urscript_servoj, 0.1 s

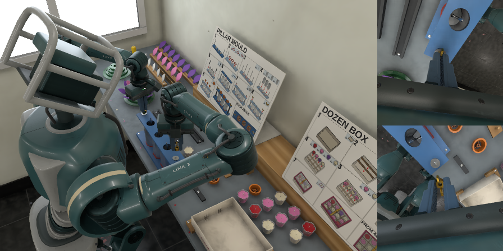R joints 109 16 -95 113 -73 83 -147, 330 1 197, 0 0 -100, 89 -46 0, 13. L joints 121 76 -120 131 -85 85 157, 332 300 148, 1 0 -100, -97 -24 -1, 3. Torso joints 365. Base. Camera -9 -725 992, 35 66 -66, 88 -48 -1
servoj([1.8952, 0.2868, -1.6625, 1.9790, -1.2827, 1.4534, -2.5686]) # right
rq_move(225) # right
servoj([2.1084, 1.3256, -2.0935, 2.2831, -1.4808, 1.4870, 2.7382]) # left
rq_move(249) # left
set_torso([0.365])
set_base([0.000, 0.000, 0.0000])

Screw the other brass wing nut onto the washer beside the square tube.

servoj([1.8491, 0.2403, -1.6649, 1.9450, -1.3274, 1.4516, -2.7497]) # right
rq_move(255) # right
servoj([2.1052, 1.3265, -2.0963, 2.2826, -1.4849, 1.4836, 2.7366]) # left
rq_move(255) # left
